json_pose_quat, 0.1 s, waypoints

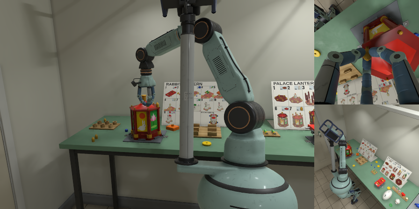R 232 455 1009, -1 0 -100, 85 53 -1, 10, tips 0 -11 145, 11 7 145, -12 8 145. Base. Camera -961 97 1274, 95 24 -21, 24 -97 -4
{"arm": {"position": [0.232, 0.455, 1.009], "rotation": [0.002, -0.486, -0.874, 0.002], "gripper": 0.010, "thumb": [0.000, -0.011, 0.145], "index": [0.011, 0.007, 0.145], "middle": [-0.012, 0.008, 0.145]}, "base": [0.000, 0.000, 0.000]}

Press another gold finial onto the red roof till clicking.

{"arm": {"position": [0.232, 0.455, 1.007], "gripper": 0.018, "thumb": [0.000, 0.012, 0.130], "index": [-0.016, -0.011, 0.122], "middle": [0.017, -0.008, 0.122]}}
